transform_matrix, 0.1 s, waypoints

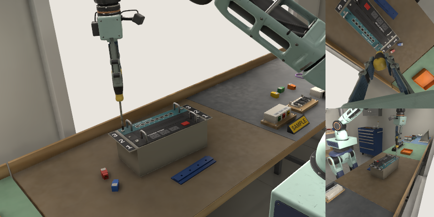R 659 106 292, -1 1 -100, -82 57 1, 31. Base. Camera -154 602 639, 70 -57 -44, -65 -76 -6
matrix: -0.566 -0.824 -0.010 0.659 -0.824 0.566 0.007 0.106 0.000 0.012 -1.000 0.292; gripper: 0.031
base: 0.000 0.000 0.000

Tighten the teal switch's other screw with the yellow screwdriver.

matrix: -0.096 -0.995 -0.004 0.661 -0.995 0.096 0.004 0.104 -0.003 0.004 -1.000 0.292; gripper: 0.000
